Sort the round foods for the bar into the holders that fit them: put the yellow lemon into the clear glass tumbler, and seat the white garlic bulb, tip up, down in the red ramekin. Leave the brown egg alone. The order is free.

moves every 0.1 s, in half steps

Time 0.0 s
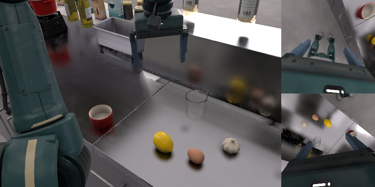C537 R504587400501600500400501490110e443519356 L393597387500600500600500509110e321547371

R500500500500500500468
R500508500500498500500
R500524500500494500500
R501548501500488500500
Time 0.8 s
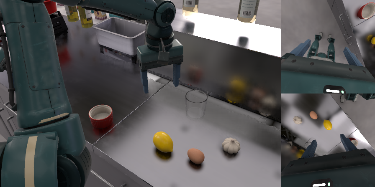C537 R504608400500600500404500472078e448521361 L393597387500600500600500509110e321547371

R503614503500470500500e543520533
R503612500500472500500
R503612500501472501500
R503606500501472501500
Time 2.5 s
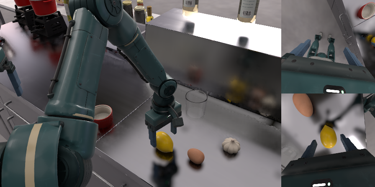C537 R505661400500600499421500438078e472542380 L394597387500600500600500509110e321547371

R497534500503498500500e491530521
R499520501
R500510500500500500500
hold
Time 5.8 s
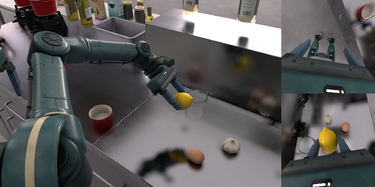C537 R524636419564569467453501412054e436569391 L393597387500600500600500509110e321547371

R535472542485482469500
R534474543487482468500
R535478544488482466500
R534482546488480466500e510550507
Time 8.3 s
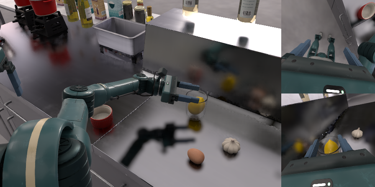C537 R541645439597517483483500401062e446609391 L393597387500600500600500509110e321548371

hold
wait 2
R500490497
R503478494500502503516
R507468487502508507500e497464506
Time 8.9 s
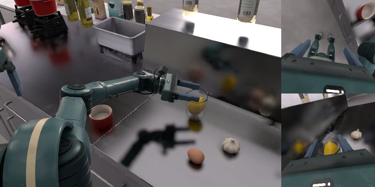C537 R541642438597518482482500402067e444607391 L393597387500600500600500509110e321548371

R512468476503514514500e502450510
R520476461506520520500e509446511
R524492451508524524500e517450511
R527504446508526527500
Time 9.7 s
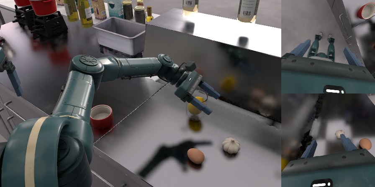C537 R550642417574552457449501414078e454589395 L393597387500600500600500509110e321547371

R524524446515526525500
R526524447516526524500
R526524447519528524500e562462496
R523526450519528524500
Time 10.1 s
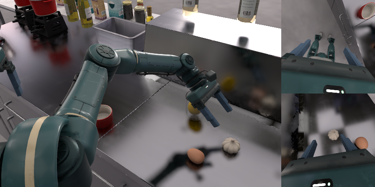C537 R556648406554570452433501426078e465582395 L393597387500600500600500509110e321547371

R522526451520526522500
R520530456520524519500
R520528461519524518500
R515526470514518514500
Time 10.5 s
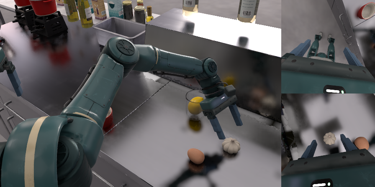C537 R560654397535582455421500439078e477577392 L393597387500600500600500509110e321547371

R509518481512512508500
R503510491507506504500
hold
R500500500
hold
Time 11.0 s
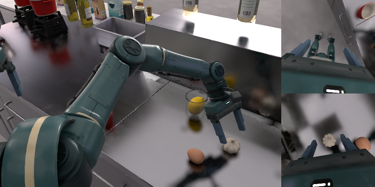C537 R560656395531585457419500442078e481576391 L393597387500600500600500509110e321547371

R500500500
R500508500
R501518499
R503532497499502501500
R504542498
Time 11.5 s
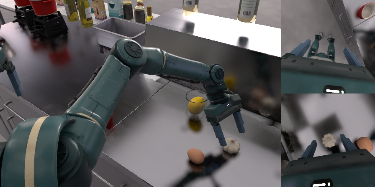C537 R561659394531585457418500442078e482578391 L393597387500600500600500509110e321547371

R501542499
R500538500
R500526500
R500516500
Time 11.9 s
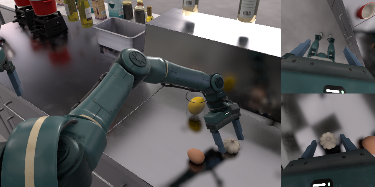C537 R561666394530585456418500443078e484584391 L393597387500600500600500509110e321547371

hold
hold
R500500500500500500471
hold
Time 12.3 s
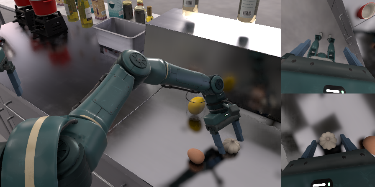C537 R561668394530585456418500443076e484585391 L393597387500600500600500509110e321547371

hold
hold
hold
hold
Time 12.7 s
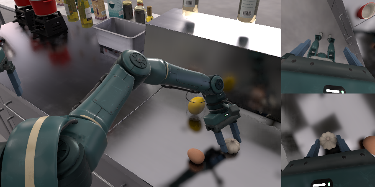C537 R561668394530585456418500443054e484585391 L393597387500600500600500509110e321547371

hold
R500500500500500500494
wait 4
R499488501
R492472503e490472502
R475456509500504500500e479460505
R458446515499508499500
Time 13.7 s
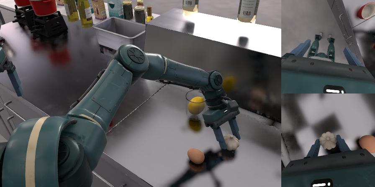C537 R559663395530585456418500443054e482580391 L394597387500600500600500509110e321547371

R437444523499510499500
R419452527500512500500
R406462532500514500500
R402470533499514501500e435476504
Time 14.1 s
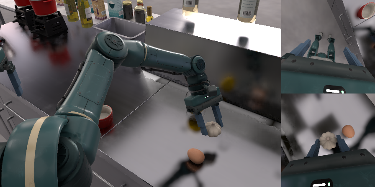C537 R543653401527585454413501450054e469573394 L393597387500600500600500509110e321547371

R399476536499512501500e435480502
R396480536500512500500e436484500
R396484536500514500500e439490497
R398486535499514501500e446494496
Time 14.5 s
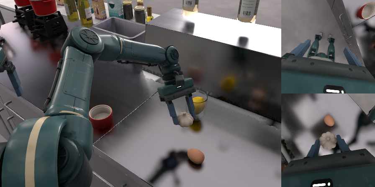C537 R521648409522585452409501459054e455569394 L393597387500600500600500509110e321547371

R398488535499514501500e449498496
R399490536500514500500e453498494
R396492536500514500500
R398492535499512501500
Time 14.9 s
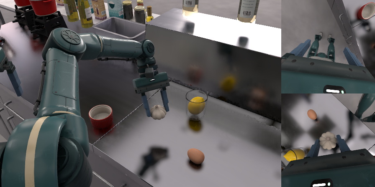C537 R499646417517585450405501468054e444569392 L393597387500600500600500509110e321547371

R398494538499512501500
R398496538500512500500
R396500536500514500500e476512496
R398502535500514500500e484514499
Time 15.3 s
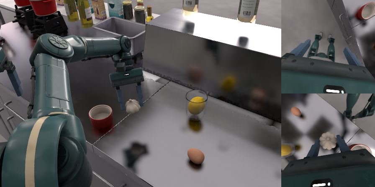C537 R478645425513585448403501477054e437572391 L393597387500600500600500509110e321547371

R398506535499514501500e493520502
R400512535499512501500e497530503
R410518533501512501500e496542504
R421522527501510501500e499548504
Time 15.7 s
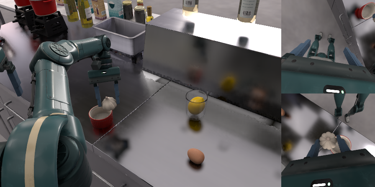C537 R457647433508585447401500486054e436578392 L393597387500600500600500509110e321547371

R442520520500508500500
R465516514500506500500
R485510507
hold
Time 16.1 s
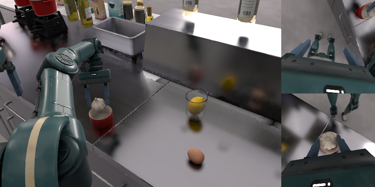C537 R448651436505585447400500491054e437585393 L393597387500600500600500509110e321547371

hold
hold
R499508504
R499520507
R500532508
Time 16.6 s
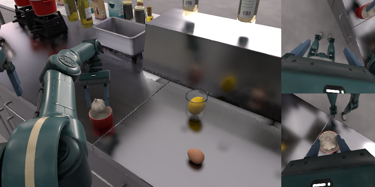C537 R448653437505585447400500491054e439587393 L393597387500600500600500509110e321547371

R500536506
R500528503
R499518501501500501510
R499508501501500501508
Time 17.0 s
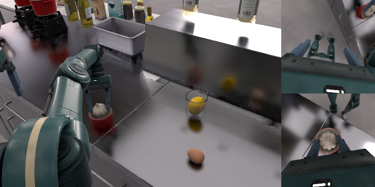C537 R448659438505585447400500491055e443593394 L393597387500600500600500509110e321547371

hold
hold
hold
hold
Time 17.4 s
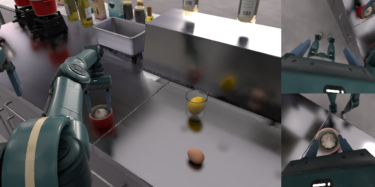C537 R448659438505585447400500491062e443593394 L393597387500600500600500509110e321547371

hold
hold
hold
R501488499
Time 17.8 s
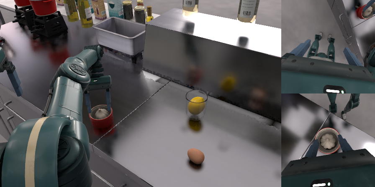C537 R448659438504585447400500491062e443593394 L393597387500600500600500509110e321547371

R501478499
R500480500
hold
hold
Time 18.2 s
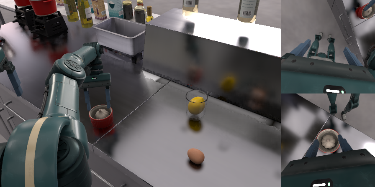C537 R448656437505585447400500491062e441590394 L393597387500600500600500509110e321547371

R501482496499500499540
R500452486500500500540
R501424473500500500540
R502416463500500500533
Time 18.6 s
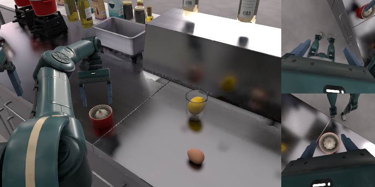C537 R448647435505585447400500491086e434581392 L393597387500600500600500509110e321547371

R505424463e454426473
R505442469e470442477
R502464477e483462483
hold
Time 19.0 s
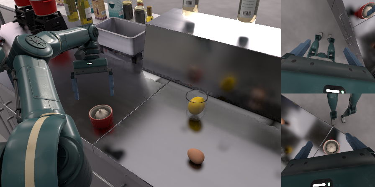C537 R449634428505585447400500491110e426568387 L393597387500600500600500509110e321547371

hold
hold
hold
hold
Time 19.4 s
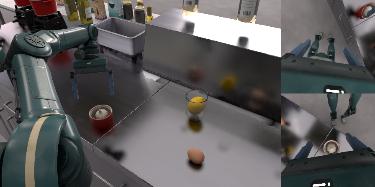C537 R448634428505585447400500491110e426568387 L393597387500600500600500509110e321547371

hold
hold
hold
hold
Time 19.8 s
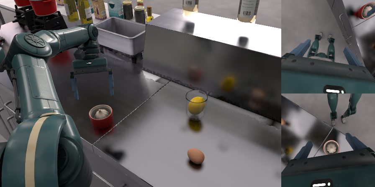C537 R448634428505585447400500491110e426568387 L393597387500600500600500509110e321547371

hold
hold
hold
hold
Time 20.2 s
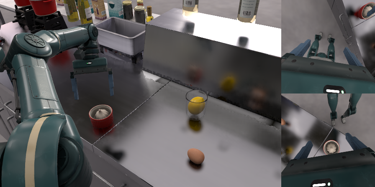C537 R448634428505585447400500491110e426568387 L393597387500600500600500509110e321547371

done
